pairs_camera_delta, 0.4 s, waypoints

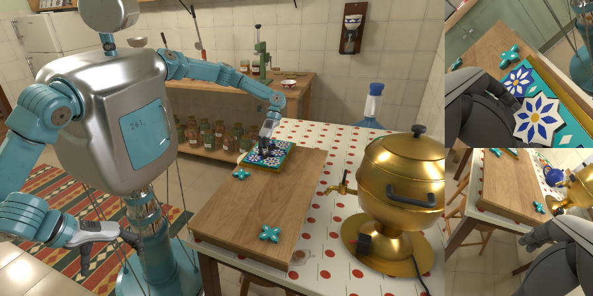R -251 253 612, 8 87 48, 88 -29 39, 96, tips 15 -12 123, 21 106 124, 4 106 125. L 186 7 1192, 3 86 50, 46 -46 76, 31, tips 15 -15 124, 16 -77 126, 7 -45 63. Base. Camera 694, -8 -87 -48

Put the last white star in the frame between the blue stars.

R: position x=+0 y=+0 z=+0 thumb thumb_x=+0 thumb_y=+0 thumb_z=+0 index index_x=+0 index_y=+0 index_z=+0 | L: position x=+0 y=+0 z=+0 grip=+4 thumb thumb_x=+0 thumb_y=+3 thumb_z=+0 index index_x=+1 index_y=-3 index_z=+0 middle middle_x=+0 middle_y=+0 middle_z=+0 | base forward=+0 left=+0 turn_left=+0.0
